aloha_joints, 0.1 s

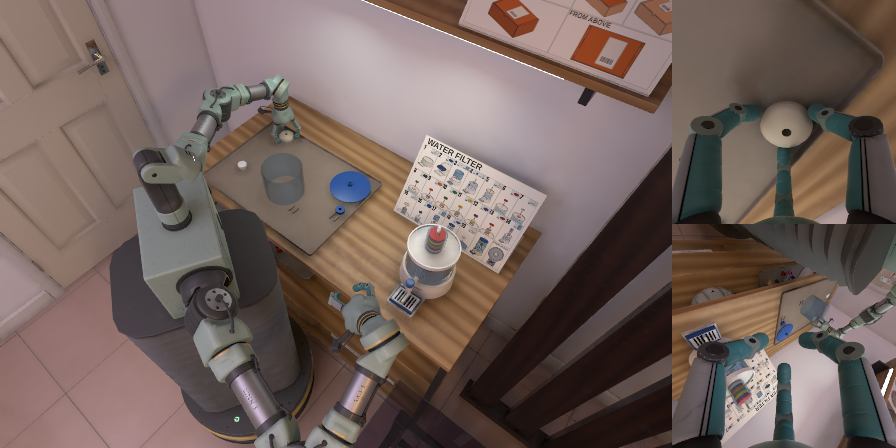R joints 60 79 -42 119 -74 91 103, 355 -249 299, -1 77 -64, -1 64 77, 40, tips 0 -28 147, 24 14 147, -24 14 147. L joints 70 69 -87 49 -109 87 43, 431 671 19, 1 -1 -100, 1 100 -1, 61, tips 0 40 147, 33 -19 147, -33 -19 147. Torso joints 342. Base. Camera 174 -694 1268, 19 56 -81, 94 -34 -2
[1.222, 1.210, -1.523, 0.857, -1.910, 1.514, 0.748, 0.43, 0.000, 0.040, 0.147, 0.033, -0.019, 0.147, -0.033, -0.019, 0.147, 1.050, 1.373, -0.735, 2.080, -1.299, 1.586, 1.798, 0.28, 0.000, -0.028, 0.147, 0.024, 0.014, 0.147, -0.024, 0.014, 0.147, 0.342, 0.000, 0.000, 0.000]

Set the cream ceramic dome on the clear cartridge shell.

[1.220, 1.209, -1.523, 0.854, -1.909, 1.513, 0.746, 0.40, 0.000, 0.040, 0.147, 0.026, -0.015, 0.147, -0.034, -0.019, 0.147, 1.050, 1.372, -0.735, 2.080, -1.300, 1.586, 1.799, 0.28, 0.000, -0.029, 0.147, 0.024, 0.014, 0.147, -0.025, 0.014, 0.147, 0.342, 0.000, 0.000, 0.000]
